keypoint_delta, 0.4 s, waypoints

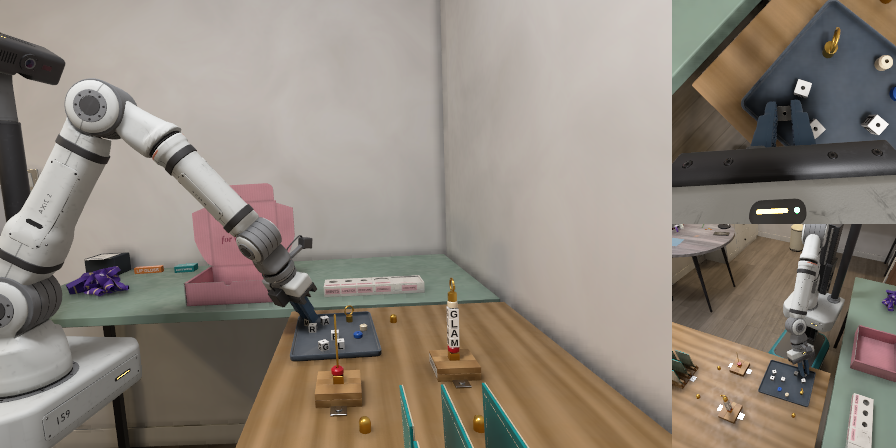R -79 302 860, 36 85 38, 72 0 -69, 15. Camera 329, -1 11 99, 100 6 0

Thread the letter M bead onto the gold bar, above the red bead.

R502462490513500487491500506
